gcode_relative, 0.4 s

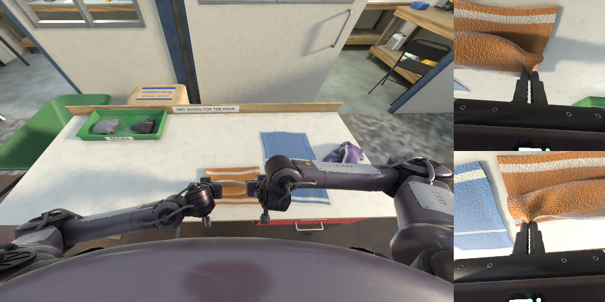R 375 -119 916, 56 3 -83, -3 100 1, 3. L 367 72 916, 56 1 -83, -1 100 0, 4. Base. Head 0 54. Camera 126 0 1485, 58 0 -81, 0 -100 0

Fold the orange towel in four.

T1 G91 G1 X-16.1 Y0.4 Z-39.0 A-0.1 B-0.5 C-0.1 S0.3
T2 G91 G1 X-15.1 Y0.4 Z-39.0 A0.1 B-0.4 C0.1 S4.1
